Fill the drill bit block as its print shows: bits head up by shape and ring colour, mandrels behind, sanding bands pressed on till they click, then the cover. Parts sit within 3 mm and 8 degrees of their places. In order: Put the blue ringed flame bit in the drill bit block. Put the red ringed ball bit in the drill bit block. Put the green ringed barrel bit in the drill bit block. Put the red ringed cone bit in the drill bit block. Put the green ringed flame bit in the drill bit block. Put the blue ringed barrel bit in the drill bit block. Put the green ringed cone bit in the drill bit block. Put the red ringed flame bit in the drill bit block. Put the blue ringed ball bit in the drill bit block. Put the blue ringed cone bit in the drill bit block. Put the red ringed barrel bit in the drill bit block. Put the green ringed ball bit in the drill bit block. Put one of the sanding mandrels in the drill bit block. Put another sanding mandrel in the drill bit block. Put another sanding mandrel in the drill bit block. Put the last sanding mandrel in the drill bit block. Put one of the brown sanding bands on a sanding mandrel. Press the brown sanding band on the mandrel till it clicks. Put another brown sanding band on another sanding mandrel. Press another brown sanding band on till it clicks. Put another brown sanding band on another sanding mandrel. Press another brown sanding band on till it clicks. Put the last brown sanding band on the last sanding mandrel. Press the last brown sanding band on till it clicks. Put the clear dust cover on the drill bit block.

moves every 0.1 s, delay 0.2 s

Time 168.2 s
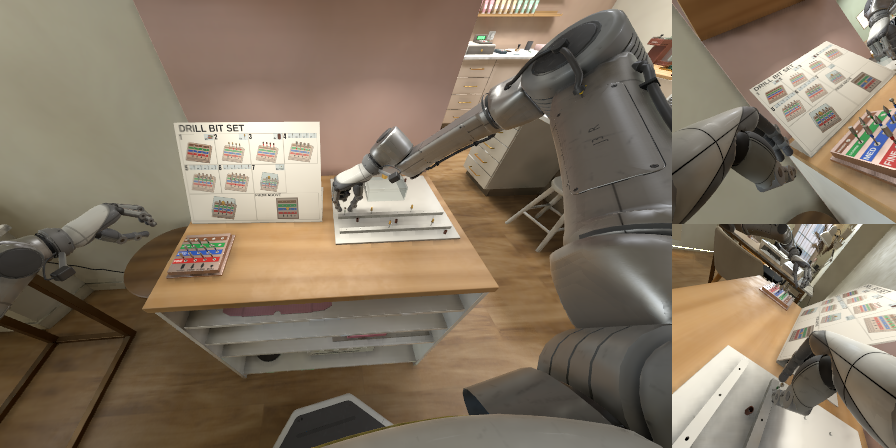C545 R508618384493600499400493494006t516534635i517567636m507547580r489543571e585519339 L372611355521582553470557424015t516465634i524434636m506434635r489433631e361605225 E486545

Rt501506500i501494500
Rt501506500i501494500
Rt501505500i501493500
Rt501505500i501494500
Rt501505500i500495499
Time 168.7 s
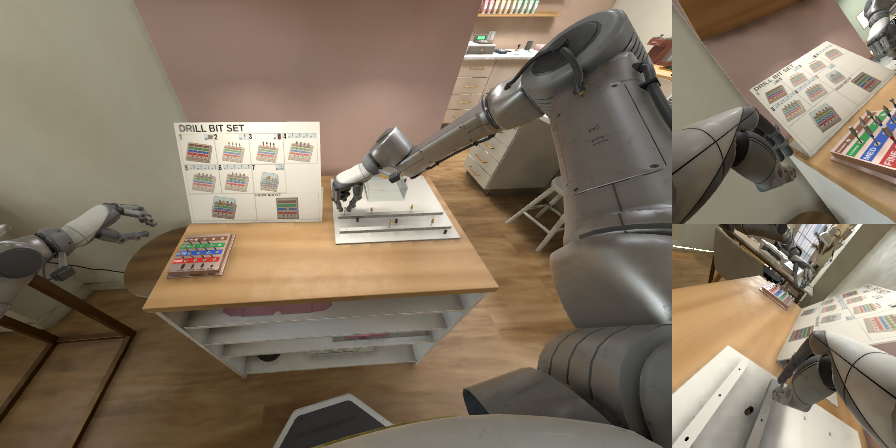C545 R508618384493600499400493494000t517540635i518561636m507547580r489543571e585519339 L372611355521582553470557424015t516465634i524434636m506434635r489433631e361605225 E486545

Rt500502499i500495499
Rt501505497i501495498m500500497r500501498
Rr500500497
Rm500500496r500500497
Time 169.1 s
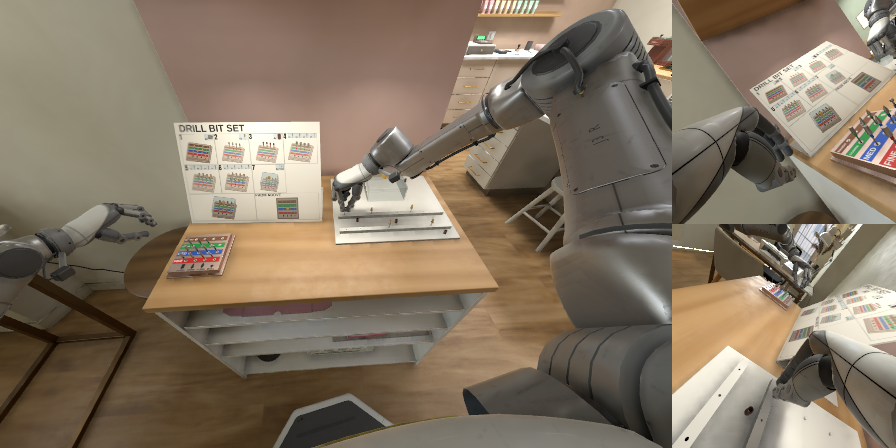C545 R508618384493600499400493494000t517541635i518557636m507547580r489543571e585519339 L371611355521582553470557424015t516465634i524434636m506434635r489433631e361605225 E486545

Rt500504499m500500497r500500497
hold
hold
R501493499t500505499m500500498r500501499e500500500
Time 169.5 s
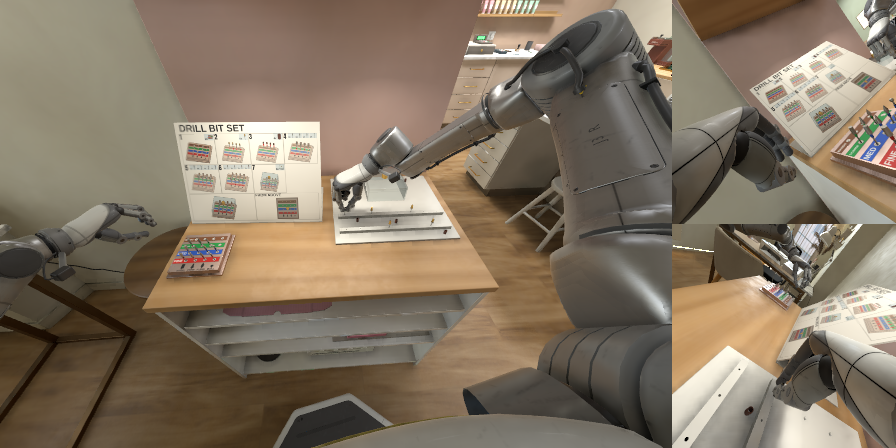C545 R508618384493600499400493494000t517541634i518557636m507547576r489544567e585519339 L372611355521582553470557424015t516465634i524434636m506434635r489433631e361605225 E486545

R501485499e501495498
R499474498
R495468496500501500500
R478471491500504500500
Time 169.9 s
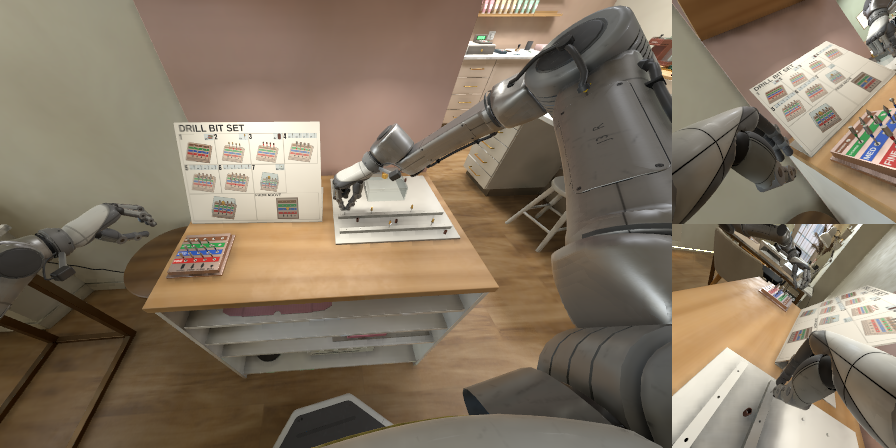C545 R508615384493600499400493494000t517542634i518557636m507547574r489545566e586516337 L371612355521582553470557424015t516465634i524434636m506434635r489433631e361605225 E486545

R461480484500508500500
R449490480500511500500
R447496479500513500500
R446499478501514500500
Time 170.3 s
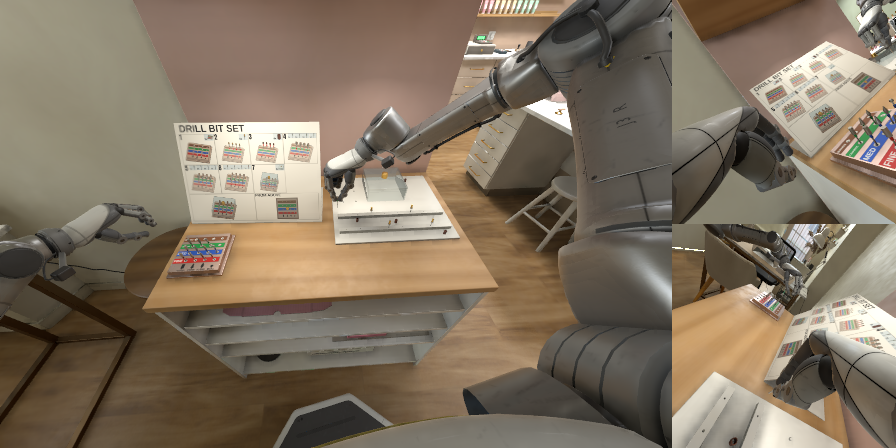C545 R497605380493600500400493502000t517542634i518557636m507547573r489545566e580508336 L371612355521582553470557424015t516465634i524434636m506434635r489433631e361605225 E486545

R447499478501515500500
R446499478501516501500
R446499479500516501500
R446499479500516501500
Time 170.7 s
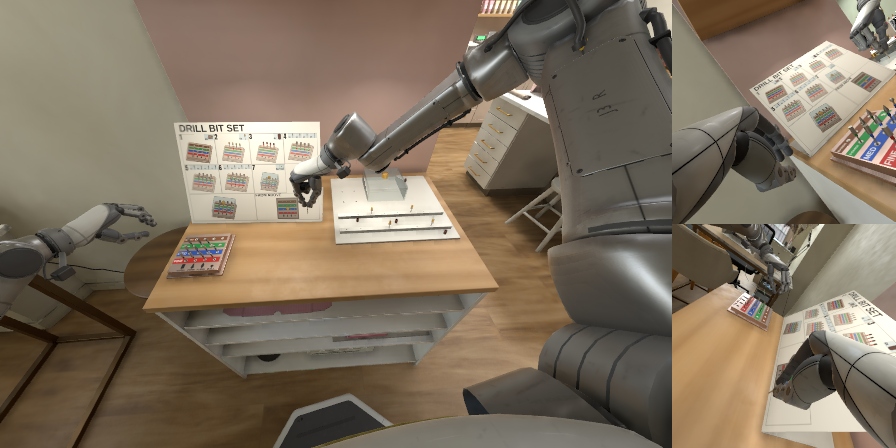C545 R475604372494600501403494522000t517542634i518557636m507547573r489545566e566505338 L372612355521582553470557424015t516465634i524434636m506434635r489433631e361605225 E486545

R445499479501515501500
R446500479501515501500
R446499480501515500500
R445499480501515500500e436495484
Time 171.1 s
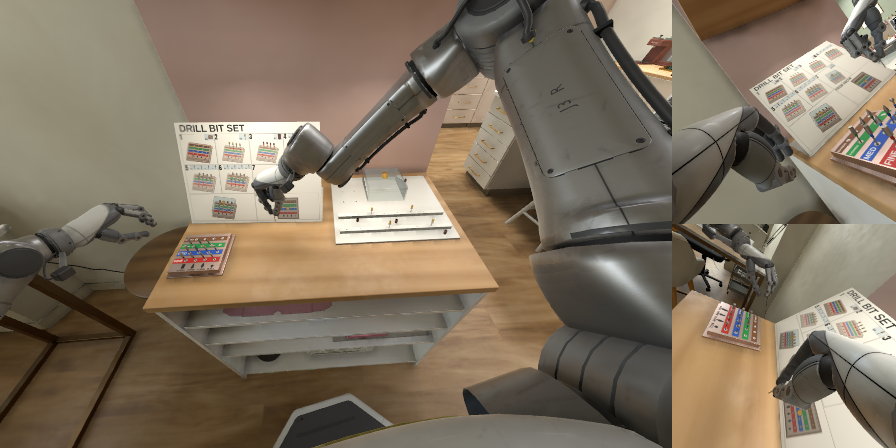C545 R452604364494600502410494543000t517542634i518557636m507547573r489545566e545503337 L372612355521582553470557424015t516465634i524434636m506434635r489433631e361605225 E486545

R446500480501514500500e435497479
R449505481501512501500e439504479
R455512483501510501500
R471518489501506501500
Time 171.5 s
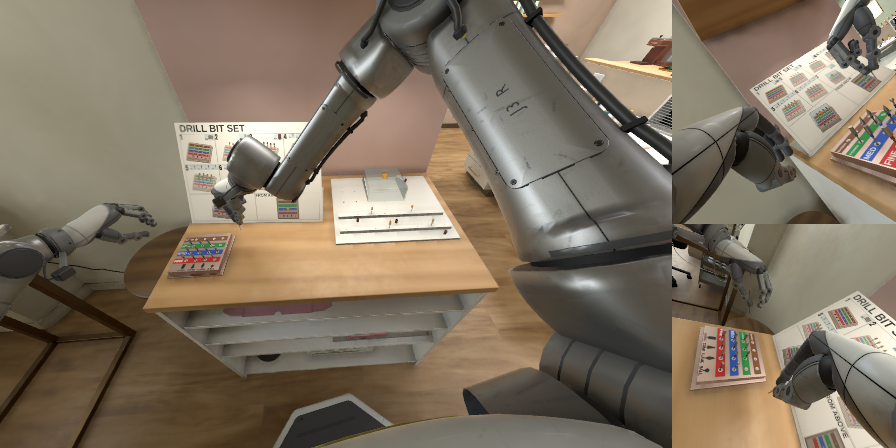C545 R430605356495600503420494560000t517542634i518557636m507547573r489545566e520502329 L372612355521582553470557424015t516465634i524434636m506434635r489433631e361605225 E486545

R487521494
R498514499
hold
hold
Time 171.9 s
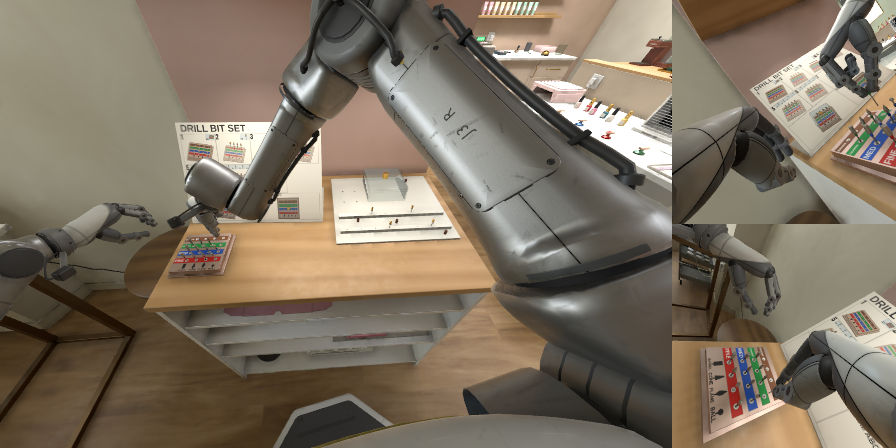C545 R419612352495600504425494566000t517542634i518557636m507547573r489545566e511509328 L372612356521582553470557424015t516465634i524434636m506434635r489433631e361605225 E486545

hold
hold
hold
hold
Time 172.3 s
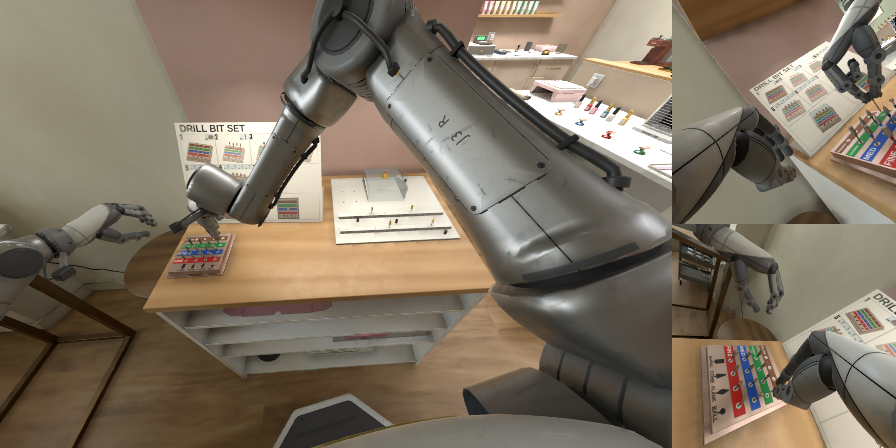C545 R419613352495600505425493566000t517542634i518557636m507547573r489545566e511509329 L372612355521582554470557424015t516465634i524434636m506434635r489433631e361605225 E486545

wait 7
R502500500
R502502500
R502504500
R502505499
